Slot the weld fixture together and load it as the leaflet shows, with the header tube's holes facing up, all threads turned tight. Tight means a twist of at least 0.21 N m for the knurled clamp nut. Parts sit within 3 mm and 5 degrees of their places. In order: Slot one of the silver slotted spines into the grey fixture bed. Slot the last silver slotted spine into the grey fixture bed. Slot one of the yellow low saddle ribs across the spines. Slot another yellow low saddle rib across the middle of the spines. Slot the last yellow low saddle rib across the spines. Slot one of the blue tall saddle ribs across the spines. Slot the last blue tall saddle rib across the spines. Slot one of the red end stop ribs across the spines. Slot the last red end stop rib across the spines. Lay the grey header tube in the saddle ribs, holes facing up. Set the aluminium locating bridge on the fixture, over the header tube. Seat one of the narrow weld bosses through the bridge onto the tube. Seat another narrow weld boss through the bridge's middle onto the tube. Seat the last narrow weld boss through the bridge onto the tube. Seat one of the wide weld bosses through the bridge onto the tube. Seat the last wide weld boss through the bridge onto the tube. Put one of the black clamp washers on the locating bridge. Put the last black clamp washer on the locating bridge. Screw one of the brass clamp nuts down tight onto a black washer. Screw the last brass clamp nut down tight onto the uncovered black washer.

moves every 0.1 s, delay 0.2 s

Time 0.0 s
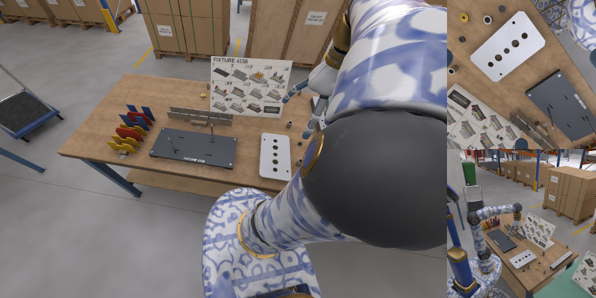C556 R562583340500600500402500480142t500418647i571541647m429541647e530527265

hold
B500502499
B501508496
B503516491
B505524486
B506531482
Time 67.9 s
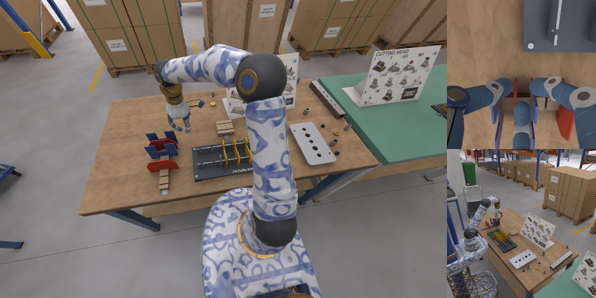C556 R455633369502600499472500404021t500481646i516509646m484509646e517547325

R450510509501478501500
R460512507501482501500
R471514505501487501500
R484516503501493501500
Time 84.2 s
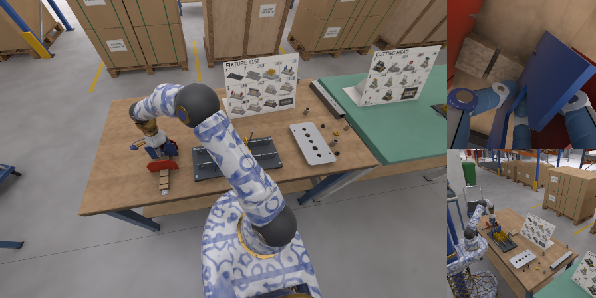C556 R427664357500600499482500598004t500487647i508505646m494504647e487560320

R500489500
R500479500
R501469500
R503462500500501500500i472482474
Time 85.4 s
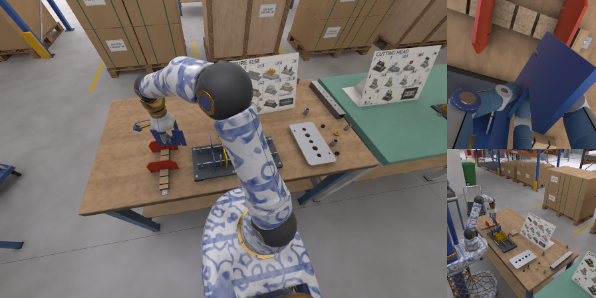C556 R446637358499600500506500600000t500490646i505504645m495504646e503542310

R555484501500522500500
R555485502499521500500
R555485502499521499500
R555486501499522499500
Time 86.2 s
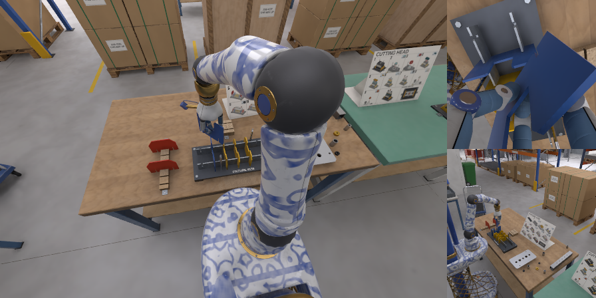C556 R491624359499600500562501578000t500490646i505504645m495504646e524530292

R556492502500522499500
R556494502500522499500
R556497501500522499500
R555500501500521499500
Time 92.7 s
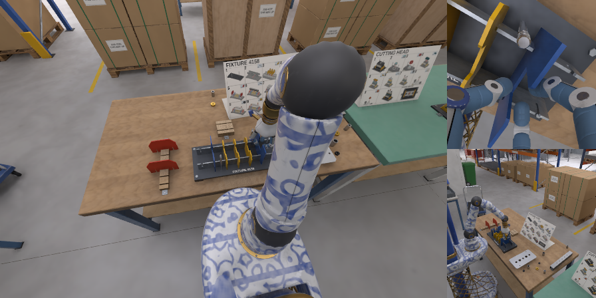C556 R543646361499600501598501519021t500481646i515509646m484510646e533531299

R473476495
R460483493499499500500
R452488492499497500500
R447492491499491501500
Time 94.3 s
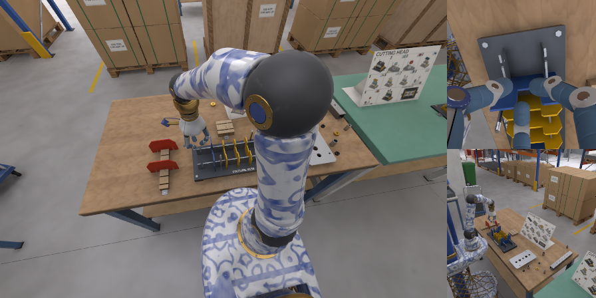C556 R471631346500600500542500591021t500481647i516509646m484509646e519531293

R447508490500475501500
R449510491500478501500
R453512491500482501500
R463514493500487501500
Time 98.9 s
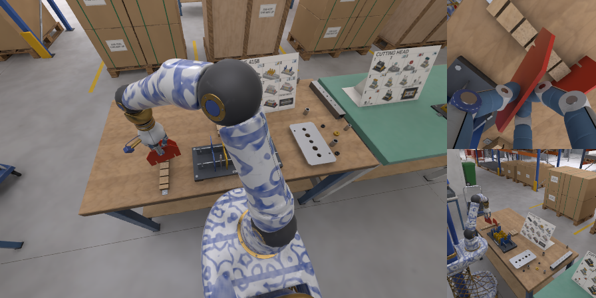C556 R440633340500600500451500587000t500491646i506504645m496504646e504539304

R526486505499474499500
R525488505499473499500
R525490505500473499500
R526491505500474500500
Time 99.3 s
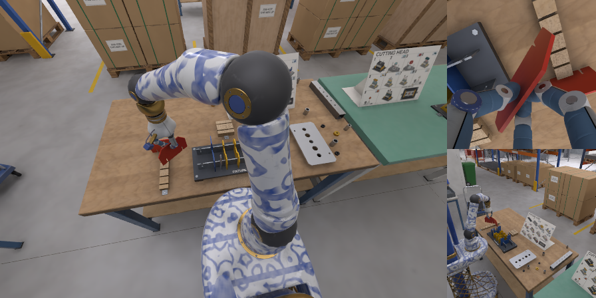C556 R450627342500600500422500563000t500491646i506504645m496504646e512535301

R526492505499474500500
R525494505499474499500
R525496505500473499500
R525500505500474500500
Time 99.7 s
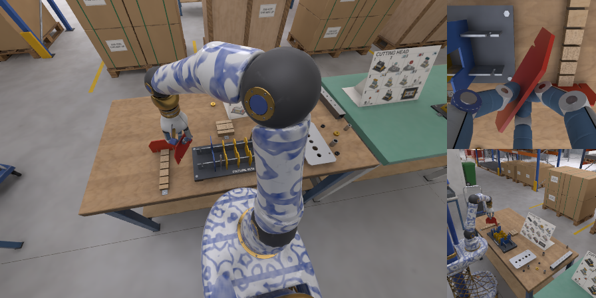C556 R461624345500600500404500529000t500491646i506504645m496504646e519532297

R524505504500476500500
R519511503500480499500
R514517502500485499500
R509521501500491500500
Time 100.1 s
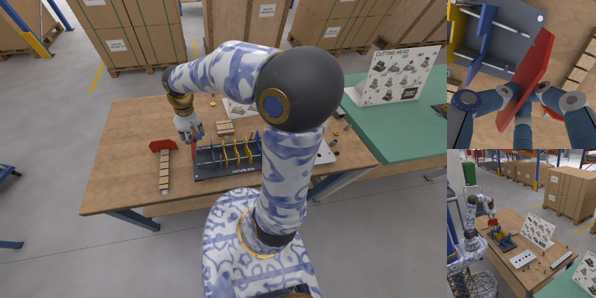C556 R471625347500600500400500493000t500491646i506504645m496504646e523530294

R504521501500496500500
R501515500
R500506500
hold
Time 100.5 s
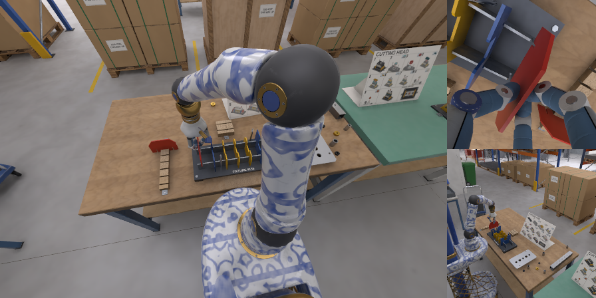C556 R474634347500600500402500482000t500491646i506504645m496504646e524531297

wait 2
R500499500
R500501500
R499504500501501499500
R499505500501502499500
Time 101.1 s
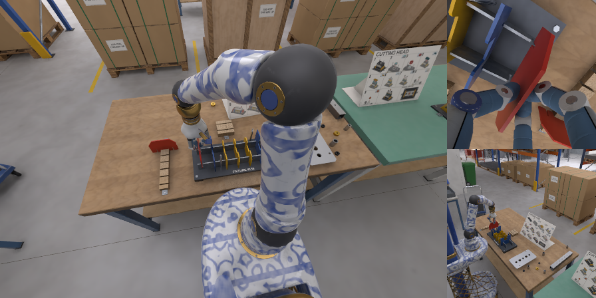C556 R474635348500600500402500482000t500491646i506504645m496504646e523531298

R500504500
R501503500
R501504500
R500505499
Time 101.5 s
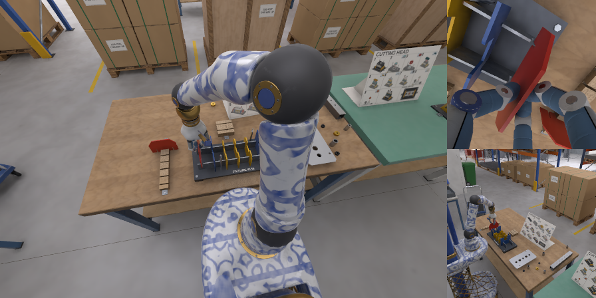C556 R474637348501600501401501484000t500491646i506504645m496504646e523532299

R500505500
R500504500
R500504500
R500504500
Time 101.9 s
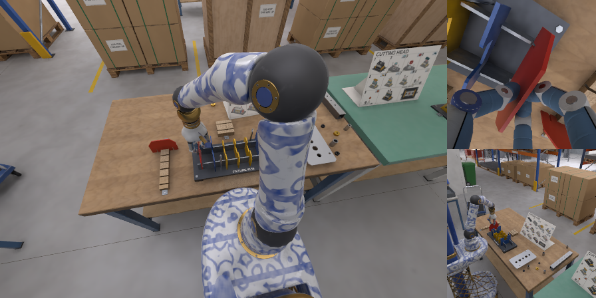C556 R474640348501600501401501484000t500491646i506504645m496504646e522532300

R500505500
R500505500
R500505499
R501504499
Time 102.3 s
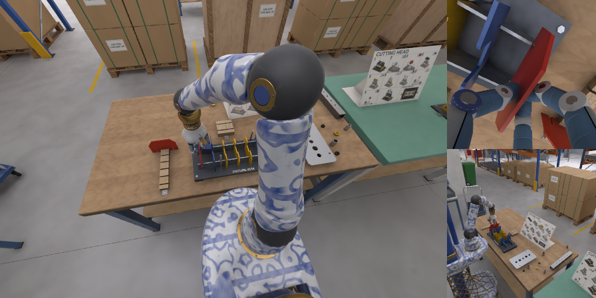C556 R474642348501600501401501484000t500491646i506504645m496504646e522533301

R501504500
R500505500
R500505500
R500504500
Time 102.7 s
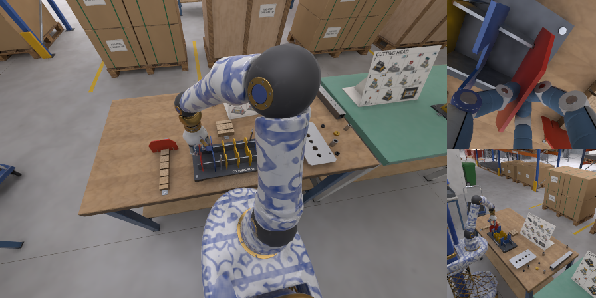C556 R474645348501600501401501484000t500491646i506504645m496504646e521533303

R500504500
R500505499
R500505500
R500504500
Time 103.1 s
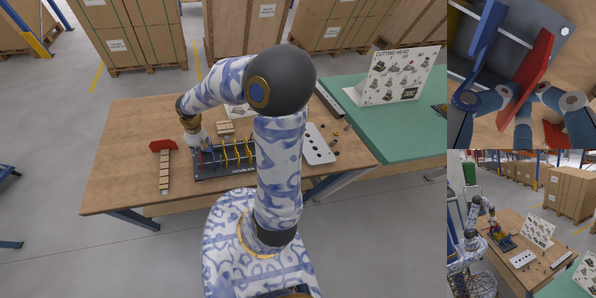C556 R474647348501600501401501484000t500491646i506504645m496504646e521534304

R500504500
R500505499
R500505500
R500504500
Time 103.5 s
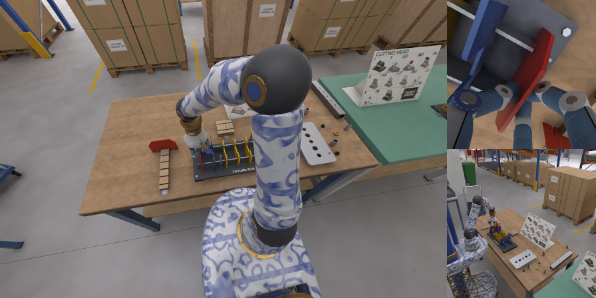C556 R474650348501600501401501484000t500491646i506504645m496504646e520535305

hold
Ri472483475
R500499500
hold
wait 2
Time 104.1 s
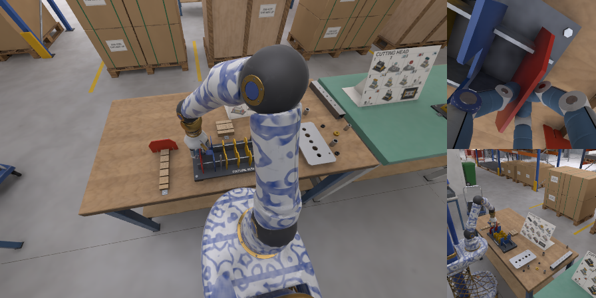C556 R474651348501600501401501484000t500491646i506504645m496504646e520535306

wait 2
Rt500515492i483490488m517489487
Rt500501499i498499499m502499499
R500498500t500499500i501500500m499500500
Rt500499500i501500500m499500500
R501497500t500499499i501500499m499500499
R501495500t500499499i502501499m499501499
R500487500t500493499i506503500m491504499
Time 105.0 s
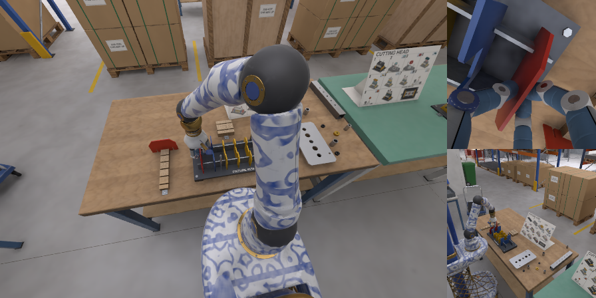C556 R474650348501600501401501484005t500487647i508506646m494506647e520535306

R499479500t500493500i508504501m489504500
R498472501500502500500t500496501i506503502m491503501
R494469502499505500500i503501501m496501501
R487471505499512500500
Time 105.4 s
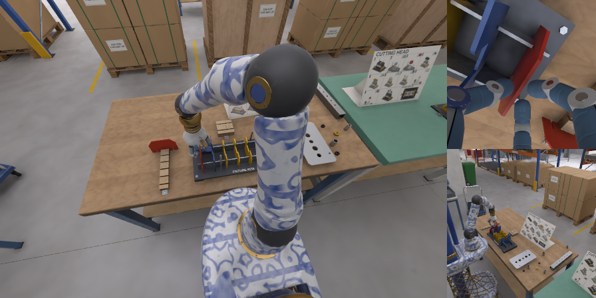C556 R474644348501600501401501484019t500481646i514509646m486509646e521534303

R478476509500520500500
R470483512500527500500
R466490514500532500500
R464496515500534500500
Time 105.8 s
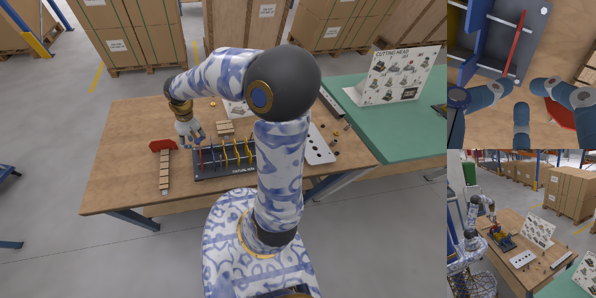C556 R467633350501600501400501505021t500481647i516509646m484510646e520533301

R463499515501534500500
R463501514501534501500
R463503514501534501500
R463506515501534501500
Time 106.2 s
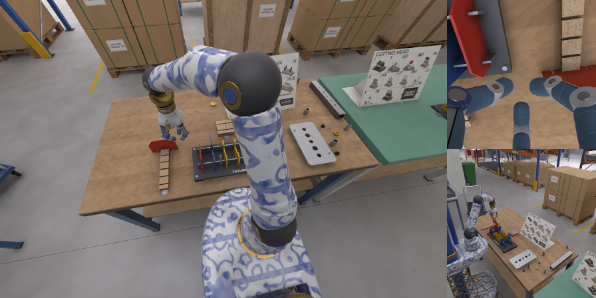C556 R452631356502600500414501552021t500481647i516509646m483510646e511538308

R463507515501534501500
R465509514501533501500
R468512513501531501500
R473516511501525501500
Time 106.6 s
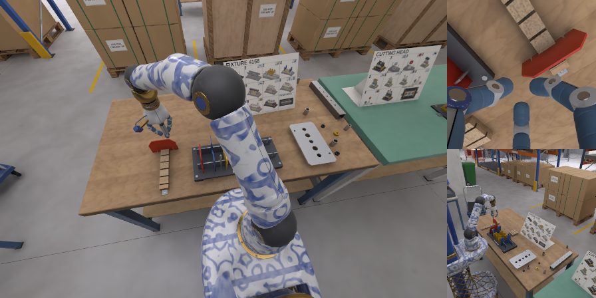C556 R436633362501600499449501586021t500481647i516509646m484510646e499547314

R479518508501519501500
R489519504501510501500
R496518502500504501500
R500511501
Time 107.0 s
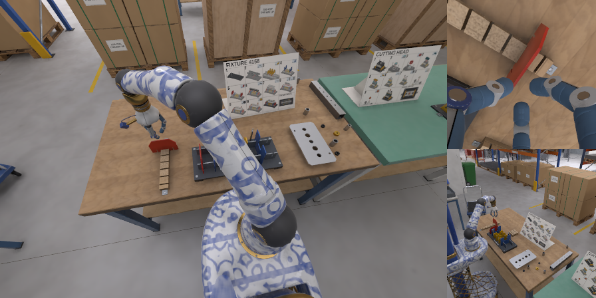C556 R426640366500600500480501598021t500481647i516509646m484510646e489556318

hold
hold
hold
R501507500501500500500
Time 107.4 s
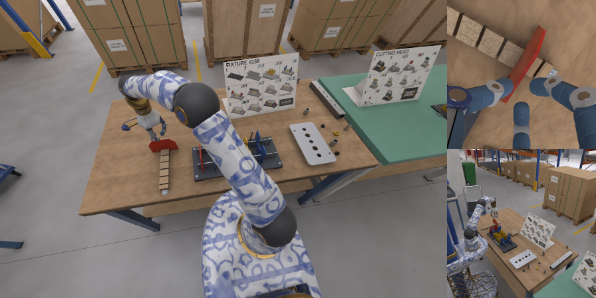C556 R425644366500600499482501598021t500481647i516509646m484510646e487559319

R501514500
R501521500
R500523501
R500520500
